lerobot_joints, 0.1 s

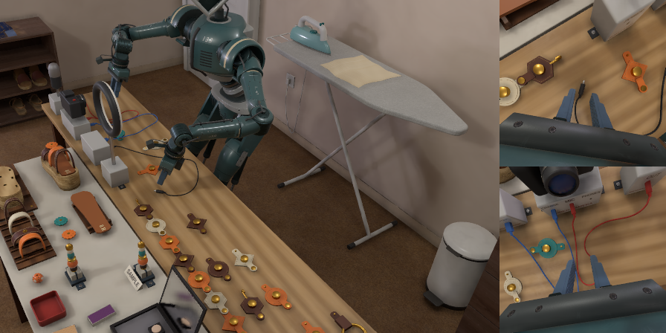R joints 69 42 -66 118 64 -100 69, 451 -157 130, 29 -1 -96, -3 -100 0, 29. L joints 50 64 -46 82 84 -77 -36, 524 409 70, 25 -25 -93, -72 -70 0, 28. Torso joints 360. Base. Camera 1174 1758 1211, -49 -64 -59, -81 58 5
{"right_j1.pos": 68.7, "right_j2.pos": 42.2, "right_j3.pos": -66.3, "right_j4.pos": 117.8, "right_j5.pos": 63.9, "right_j6.pos": -99.7, "right_j7.pos": 69.1, "right_grip.pos": 26, "left_j1.pos": 49.5, "left_j2.pos": 63.5, "left_j3.pos": -45.6, "left_j4.pos": 82.0, "left_j5.pos": 84.1, "left_j6.pos": -77.2, "left_j7.pos": -35.6, "left_grip.pos": 26, "t1.pos": 359.8, "forward.pos": 0.0, "left.pos": 0.0, "turn_left.pos": 0.0}

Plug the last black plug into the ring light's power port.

{"right_j1.pos": 68.7, "right_j2.pos": 42.1, "right_j3.pos": -66.3, "right_j4.pos": 117.8, "right_j5.pos": 63.9, "right_j6.pos": -99.7, "right_j7.pos": 69.1, "right_grip.pos": 26, "left_j1.pos": 49.2, "left_j2.pos": 62.8, "left_j3.pos": -45.9, "left_j4.pos": 81.1, "left_j5.pos": 83.8, "left_j6.pos": -76.9, "left_j7.pos": -36.7, "left_grip.pos": 26, "t1.pos": 359.7, "forward.pos": 0.0, "left.pos": 0.0, "turn_left.pos": 0.0}
